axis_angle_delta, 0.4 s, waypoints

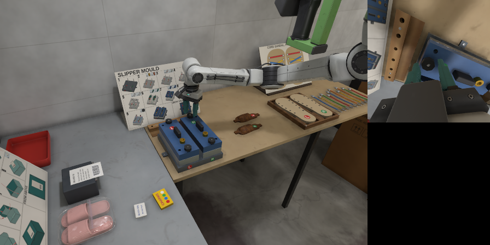R 805 359 98, 0 0 -100, -80 -60 0, 40. Base. Camera -56 762 717, 75 -32 -58, -39 -92 1

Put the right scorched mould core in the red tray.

position: -3.2 -10.4 1.7; rotation: 0.00 0.01 1.00 18.7; gripper: 8.0
base: 0.0 0.0 0.0
